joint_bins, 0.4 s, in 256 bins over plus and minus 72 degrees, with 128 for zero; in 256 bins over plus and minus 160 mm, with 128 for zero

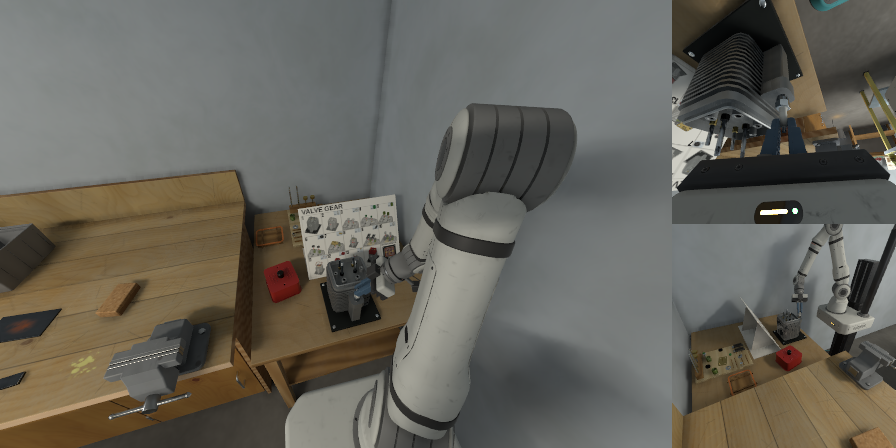R joints 29 16 143 58 47 29, 383 -23 186, 21 60 -77, -95 33 -1, 10. Torso joints 524. Base. Camera 6 132 785, 75 -16 -64, -21 -98 0

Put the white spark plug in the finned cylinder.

128 128 128 127 128 128 63 128 128 128 128
